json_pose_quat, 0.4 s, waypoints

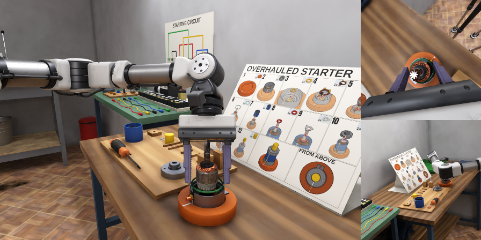R 607 -324 68, -41 -29 -87, -57 82 -1, 62. Camera 241 -568 298, 74 63 -25, 64 -77 -2
{"arm": {"position": [0.607, -0.324, 0.068], "rotation": [0.245, 0.288, -0.922, 0.082], "gripper": 0.062}}

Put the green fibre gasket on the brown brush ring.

{"arm": {"position": [0.607, -0.323, 0.066], "gripper": 0.077}}
